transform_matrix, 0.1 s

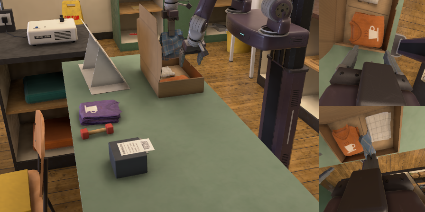R 432 -148 240, -1 -1 -100, 1 -100 1, 3. L 403 78 165, 2 -40 -92, -100 -4 0, 77. Base. Camera 926 1670 815, -20 -86 -47, -97 23 -1
right matrix: 1.000 0.007 -0.009 0.432 0.007 -1.000 -0.007 -0.148 -0.009 0.007 -1.000 0.240; gripper: 0.003
left matrix: 0.038 -0.999 0.018 0.403 -0.915 -0.042 -0.401 0.078 0.401 -0.001 -0.916 0.165; gripper: 0.077
base: 0.000 0.000 0.000

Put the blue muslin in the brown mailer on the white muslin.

right matrix: 1.000 0.015 -0.001 0.443 0.015 -1.000 -0.010 -0.151 -0.002 0.010 -1.000 0.230; gripper: 0.002
left matrix: 0.076 -0.996 0.042 0.400 -0.912 -0.086 -0.402 0.065 0.404 -0.008 -0.915 0.155; gripper: 0.080
